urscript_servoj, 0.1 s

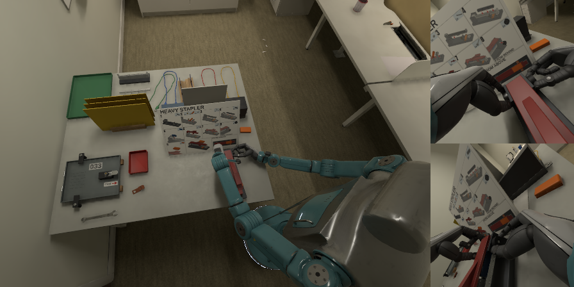R joints 20 9 -38 68 72 7 49, 567 -17 905, 47 88 0, 85 -46 -26, 12, tips 16 27 125, 16 64 125, 6 45 69. L joints 48 3 -28 58 34 -62 -5, 606 54 911, -8 -14 -99, -88 47 0, 8, tips 17 -31 124, 17 -63 125, 7 -45 63. Torso joints 389. Base. Camera 362 402 1966, 27 -32 -91, -69 -72 5
servoj([0.3576, 0.1548, -0.6607, 1.1946, 1.2494, 0.1193, 0.8535]) # right
rq_move(223) # right
set_thumb([0.016, 0.027, 0.125]) # right
set_index([0.016, 0.064, 0.125]) # right
set_middle([0.006, 0.045, 0.069]) # right
servoj([0.8417, 0.0438, -0.4846, 1.0175, 0.5854, -1.0839, -0.0946]) # left
rq_move(233) # left
set_thumb([0.017, -0.031, 0.124]) # left
set_index([0.017, -0.063, 0.125]) # left
set_middle([0.007, -0.045, 0.063]) # left
set_torso([0.389])
set_base([0.000, 0.000, 0.0000])

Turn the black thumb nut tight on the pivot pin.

servoj([0.3603, 0.1542, -0.6629, 1.1922, 1.2500, 0.1161, 0.8554]) # right
rq_move(212) # right
set_thumb([0.015, 0.025, 0.125]) # right
set_index([0.017, 0.067, 0.125]) # right
servoj([0.8414, 0.0426, -0.4852, 1.0177, 0.5850, -1.0821, -0.0928]) # left
rq_move(255) # left
set_thumb([0.020, -0.055, 0.114]) # left
set_index([0.020, -0.038, 0.115]) # left
set_middle([0.007, -0.044, 0.063]) # left
